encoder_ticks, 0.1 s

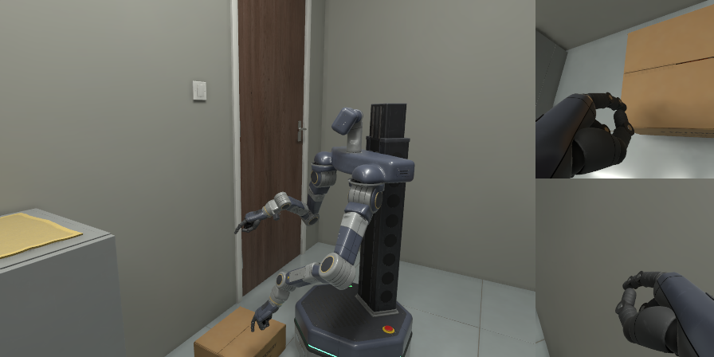R joints 79 33 -100 126 -8 -82 36, 449 -242 560, 24 -24 -94, 96 -9 27, 0, tips 33 78 94, 29 110 121, 5 40 64, -10 38 59, -22 37 54. L joints 38 46 -121 75 17 -44 71, 423 94 263, -17 4 -98, -96 21 18, 0, tips 33 -78 95, 29 -110 121, 5 -40 64, -10 -38 59, -22 -37 54. Torso joints 218. Camera 672 1304 1146, -20 -96 -20, -98 20 0
2947,2425,906,3486,1962,1117,2462,0,33,78,94,29,110,121,5,40,64,-10,38,59,-22,37,54,2480,2576,668,2901,2238,1551,2854,0,33,-78,95,29,-110,121,5,-40,64,-10,-38,59,-22,-37,54,218

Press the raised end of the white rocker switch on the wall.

2824,2446,1046,3521,1951,1041,2451,0,33,78,94,29,111,122,5,40,64,-10,38,59,-22,38,55,2480,2575,668,2900,2237,1552,2854,0,33,-78,95,29,-110,121,5,-40,64,-10,-37,59,-22,-38,55,218
